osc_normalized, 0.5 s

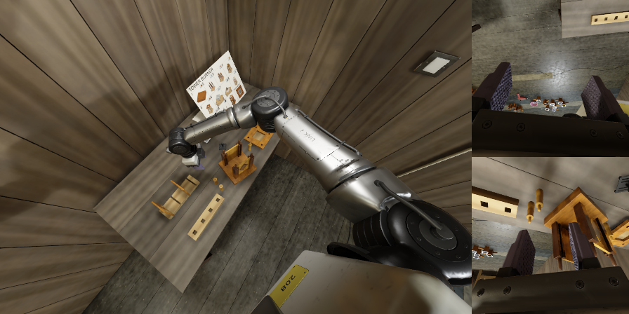R 543 -113 1010, -14 -17 -98, 75 -66 1, 47. L 352 380 1467, 0 0 -100, 0 -100 0, 94. Base. Head -40 63. Camera 208 -41 1647, 35 -29 -89, -65 -76 0

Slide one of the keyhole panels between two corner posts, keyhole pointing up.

[0.037, 0.496, -0.073, 0.010, 0.010, -0.570, -0.07, 0.000, 0.000, 0.000, 0.000, 0.000, 0.000, -1.00, 0.000, 0.000, 0.000, 0.000, 0.000]
